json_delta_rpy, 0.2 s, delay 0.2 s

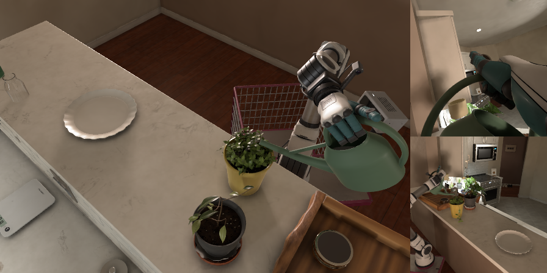R 645 -167 344, 82 43 -38, 57 -58 57, 0, tips 65 95 79, 22 44 59, 5 45 55, -12 43 53. Camera 1027 -514 840, -66 4 -75, 7 100 0

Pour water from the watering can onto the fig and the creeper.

{}
